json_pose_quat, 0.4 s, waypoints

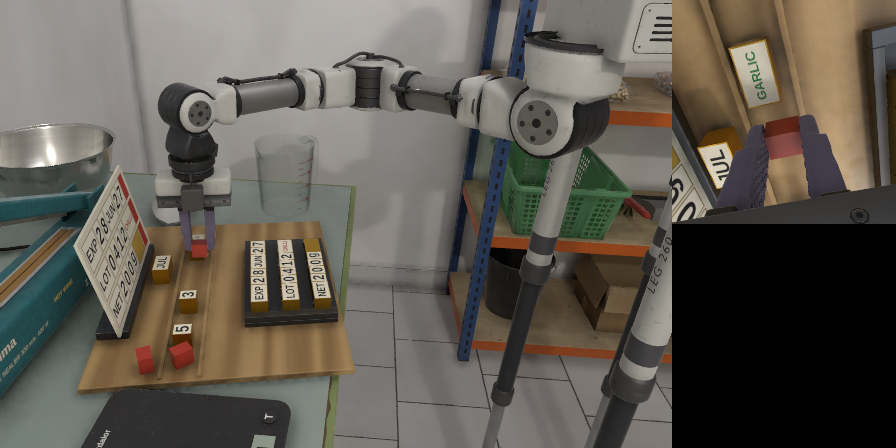R 765 -101 60, 0 1 -100, -100 1 0, 24. Base. Camera 669 707 521, -14 -87 -47, -99 14 3
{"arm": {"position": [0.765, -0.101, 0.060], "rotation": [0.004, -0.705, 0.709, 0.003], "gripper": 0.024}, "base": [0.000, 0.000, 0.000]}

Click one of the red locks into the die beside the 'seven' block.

{"arm": {"position": [0.682, -0.130, 0.076], "rotation": [0.003, -0.705, 0.709, 0.006], "gripper": 0.014}, "base": [-0.001, 0.000, 0.000]}
